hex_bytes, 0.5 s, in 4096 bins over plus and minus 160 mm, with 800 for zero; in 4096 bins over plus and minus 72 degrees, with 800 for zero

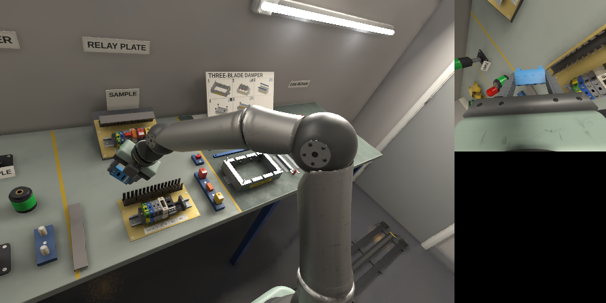R -164 574 482, -49 86 14, 86 50 -9, 57. Camera 696, 17 64 75, 96 -26 0

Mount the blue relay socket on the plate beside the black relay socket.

8C5C4959A7FC5E8B8491E
